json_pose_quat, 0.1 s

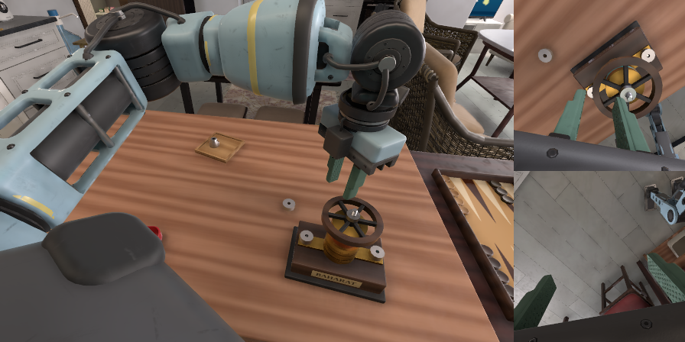R 14 -527 1052, 0 0 -100, 0 100 0, 110. L 503 131 1002, 1 0 -100, -42 -91 0, 34. Base. Head 40 42. Camera 187 53 1293, 57 47 -67, 64 -77 0
{"right": {"position": [0.014, -0.527, 1.052], "rotation": [0.000, 0.000, -1.000, 0.001], "gripper": 0.110}, "left": {"position": [0.503, 0.131, 1.002], "rotation": [0.001, -0.977, 0.214, -0.005], "gripper": 0.034}, "base": [0.000, 0.000, 0.000], "head": [0.692, 0.734]}

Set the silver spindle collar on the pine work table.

{"left": {"position": [0.491, 0.098, 1.001], "rotation": [0.000, -0.942, 0.335, -0.005]}, "head": [0.690, 0.734]}
